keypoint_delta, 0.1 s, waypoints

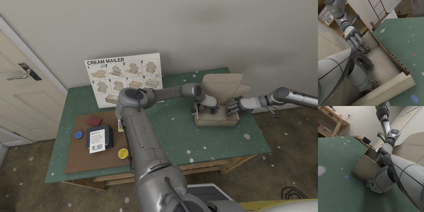R 379 803 441, -38 92 3, -92 -38 3, 21, tips 18 43 131, 25 80 136, 6 81 135, -11 81 132. L 234 804 464, 1 100 9, -100 1 3, 44, tips 14 -22 134, 25 -82 135, 6 -82 135, -11 -83 131. Base. Camera 823, -5 84 54, 100 6 0

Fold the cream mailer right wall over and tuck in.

R499515500490496498518508497t500506499i499483497m500491498r500496499 L498514500494500499503501499t500502500i500500501m500501500r500500500 B500500500
